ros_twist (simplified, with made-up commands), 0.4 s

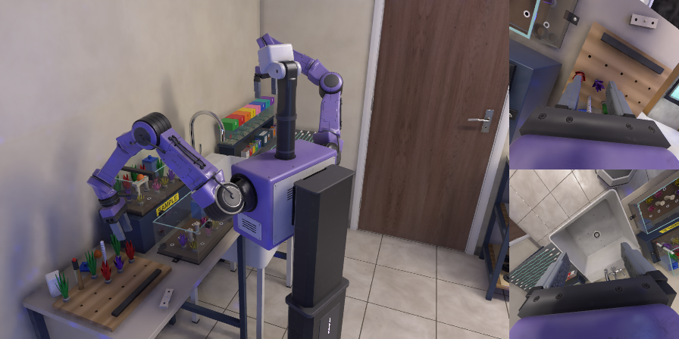R 474 -347 538, 0 0 -100, 0 100 0, 94. L 468 392 158, -18 -15 -97, -63 77 0, 47. Base. Camera -699 858 929, 66 -63 -41, -70 -72 -1

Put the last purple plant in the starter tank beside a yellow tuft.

right_twist: {linear: {x: 0.000, y: 0.000, z: 0.000}, angular: {x: 0.00, y: 0.00, z: 0.00}}
right_gripper: {position: 0.094}
left_twist: {linear: {x: 0.014, y: 0.058, z: -0.129}, angular: {x: -0.03, y: 0.03, z: 0.58}}
left_gripper: {position: 0.047}
cmd_vel: {linear: {x: 0.000, y: 0.000}, angular: {z: 0.000}}
